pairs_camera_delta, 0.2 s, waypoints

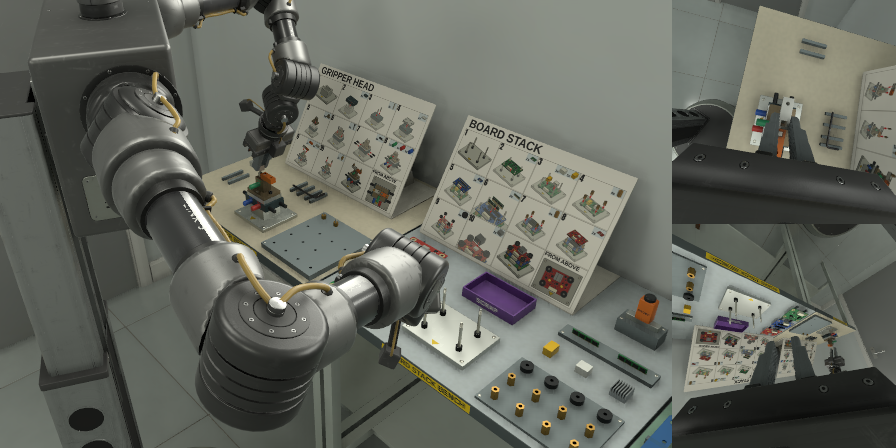R 87 123 1035, -1 21 98, -100 3 -1, 21. L -184 -148 1641, -30 55 78, 75 -37 55, 14. Base. Camera 1774, -1 -84 -54

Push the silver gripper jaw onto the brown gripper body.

R: position x=+0 y=+0 z=+0 | L: position x=+0 y=+0 z=+0 grip=-14 | base forward=+0 left=+0 turn_left=+0.0
